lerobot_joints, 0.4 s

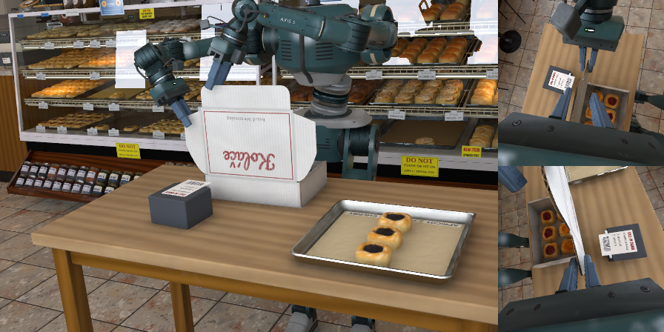R joints 86 36 -79 63 112 -81 -63, 590 -165 221, 1 53 -85, 100 -1 0, 13. L joints 95 3 -72 58 89 -81 -37, 580 -82 320, 19 -42 -89, -98 -1 -20, 34. Torso joints 410. Base. Camera 1889 697 559, -84 -45 -29, -45 89 -8
{"right_j1.pos": 85.9, "right_j2.pos": 35.6, "right_j3.pos": -79.4, "right_j4.pos": 63.2, "right_j5.pos": 111.9, "right_j6.pos": -80.5, "right_j7.pos": -63.3, "right_grip.pos": 12, "left_j1.pos": 94.6, "left_j2.pos": 3.2, "left_j3.pos": -72.3, "left_j4.pos": 58.2, "left_j5.pos": 89.4, "left_j6.pos": -80.8, "left_j7.pos": -36.9, "left_grip.pos": 31, "t1.pos": 409.5, "forward.pos": 0.0, "left.pos": 0.0, "turn_left.pos": 0.0}

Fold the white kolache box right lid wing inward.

{"right_j1.pos": 85.9, "right_j2.pos": 35.6, "right_j3.pos": -79.4, "right_j4.pos": 63.1, "right_j5.pos": 111.9, "right_j6.pos": -80.6, "right_j7.pos": -63.4, "right_grip.pos": 0, "left_j1.pos": 94.6, "left_j2.pos": 3.3, "left_j3.pos": -72.3, "left_j4.pos": 58.3, "left_j5.pos": 89.4, "left_j6.pos": -80.8, "left_j7.pos": -36.9, "left_grip.pos": 31, "t1.pos": 409.5, "forward.pos": 0.1, "left.pos": 0.2, "turn_left.pos": 0.0}
